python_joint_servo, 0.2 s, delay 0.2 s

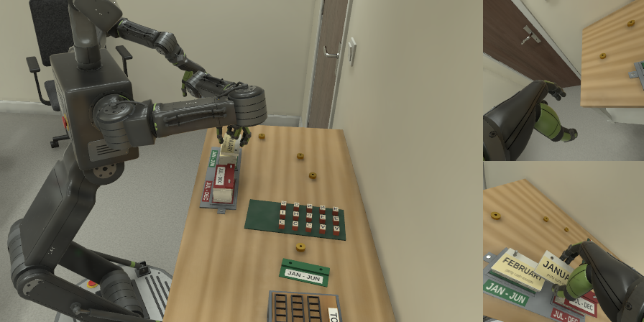R joints 101 26 -102 123 66 -101 128, 415 -91 123, -1 0 -100, 85 -52 -1, 51, tips 15 14 124, 24 80 125, 7 80 125, -10 42 56, -22 41 51. L joints 111 71 -111 130 61 -67 66, 433 261 145, 0 0 -100, -100 0 0, 73, tips 15 -3 124, 24 -90 125, 6 -90 125, -10 -40 66, -21 -39 59. Torso joints 419. Base. Camera -155 -1224 880, 40 74 -55, 89 -45 3
right.servo_j([1.761, 0.447, -1.786, 2.155, 1.149, -1.768, 2.235])
right.gripper.move(0.051)
right.move_thumb(0.015, 0.014, 0.124)
right.move_index(0.024, 0.080, 0.125)
right.move_middle(0.007, 0.080, 0.125)
right.move_ring(-0.010, 0.042, 0.056)
right.move_little(-0.022, 0.041, 0.051)
left.servo_j([1.943, 1.237, -1.934, 2.277, 1.071, -1.175, 1.160])
left.gripper.move(0.073)
left.move_thumb(0.015, -0.003, 0.124)
left.move_index(0.024, -0.090, 0.125)
left.move_middle(0.006, -0.090, 0.125)
left.move_ring(-0.010, -0.040, 0.066)
left.move_little(-0.021, -0.039, 0.059)
torso.move(0.419)
base.move(0.000, 0.000, 0.000)

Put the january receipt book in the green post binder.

right.servo_j([1.711, 0.240, -1.783, 1.930, 1.123, -1.737, 2.212])
right.gripper.move(0.036)
right.move_thumb(0.016, 0.028, 0.122)
right.move_index(0.024, 0.071, 0.124)
right.move_middle(0.006, 0.073, 0.124)
right.move_little(-0.021, 0.041, 0.051)
left.servo_j([1.944, 1.235, -1.933, 2.279, 1.071, -1.176, 1.163])
left.move_index(0.024, -0.091, 0.125)
left.move_middle(0.006, -0.091, 0.125)
